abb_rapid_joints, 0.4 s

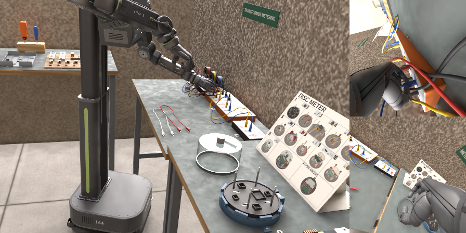R joints 21 112 -32 135 74 -37 39, 395 -343 351, 1 0 -100, 98 17 1, 12, tips 14 22 91, 14 57 92, 5 37 62, -8 34 55, -18 33 50. L joints -4 32 -11 78 -52 9 12, 530 349 54, 79 40 -46, -49 87 -7, 0, tips 10 -31 89, 15 -48 91, 5 -37 53, -8 -36 47, -18 -35 43. Torso joints 865. Base. Camera 539 -1632 731, -11 91 -40, 98 16 8
T_ROB_R: MoveAbsJ [21.0,111.7,-31.7,135.4,74.1,-37.0,39.3], vmax, fine, tool0;
T_ROB_R: g_MoveTo 12.0;
T_ROB_R: Set_thumb [14.3,22.1,90.7];
T_ROB_R: Set_index [14.3,56.7,91.8];
T_ROB_R: Set_middle [5.4,36.7,62.2];
T_ROB_R: Set_ring [-8.0,33.5,55.4];
T_ROB_R: Set_little [-17.9,32.6,50.0];
T_ROB_L: MoveAbsJ [-3.6,31.7,-11.3,78.1,-52.2,8.5,12.1], vmax, fine, tool0;
T_ROB_L: g_MoveTo 0.0;
T_ROB_L: Set_thumb [9.5,-31.3,88.7];
T_ROB_L: Set_index [15.5,-47.9,91.5];
T_ROB_L: Set_middle [5.2,-37.5,52.8];
T_ROB_L: Set_ring [-8.5,-36.1,47.0];
T_ROB_L: Set_little [-18.2,-35.1,42.8];
Set_torso [865.0];
Set_base [0.0,0.0,0.0];

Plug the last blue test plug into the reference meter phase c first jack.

T_ROB_R: MoveAbsJ [21.0,111.7,-31.6,135.3,74.2,-37.1,39.2], vmax, fine, tool0;
T_ROB_R: g_MoveTo 11.8;
T_ROB_R: Set_thumb [14.3,21.4,90.6];
T_ROB_R: Set_index [14.9,56.7,91.7];
T_ROB_R: Set_middle [5.4,36.8,62.3];
T_ROB_R: Set_little [-17.8,32.6,50.1];
T_ROB_L: MoveAbsJ [-3.8,31.6,-11.6,78.9,-53.5,7.0,11.1], vmax, fine, tool0;
T_ROB_L: Set_thumb [18.7,-56.8,70.0];
T_ROB_L: Set_index [22.6,-20.9,67.7];
T_ROB_L: Set_middle [5.2,-37.6,53.0];
T_ROB_L: Set_ring [-8.6,-35.7,47.2];
T_ROB_L: Set_little [-17.7,-34.3,43.1];
Set_base [0.1,-0.1,0.0];
